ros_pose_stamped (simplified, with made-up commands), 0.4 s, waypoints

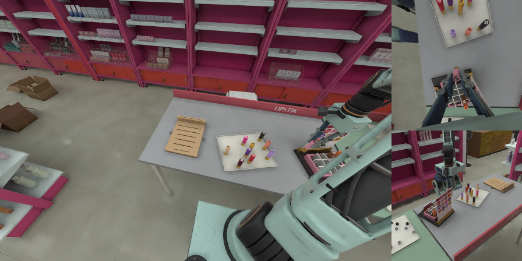R 433 -290 188, 1 0 -100, 96 27 0, 19. Base. Camera -6 152 672, 62 14 -77, 22 -98 0
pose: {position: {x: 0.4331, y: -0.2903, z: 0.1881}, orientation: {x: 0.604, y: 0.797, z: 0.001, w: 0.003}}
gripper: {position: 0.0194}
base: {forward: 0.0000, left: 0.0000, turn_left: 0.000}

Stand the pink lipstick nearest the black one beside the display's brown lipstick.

pose: {position: {x: 0.4544, y: -0.4023, z: 0.1769}, orientation: {x: 0.605, y: 0.796, z: -0.001, w: 0.004}}
gripper: {position: 0.0000}
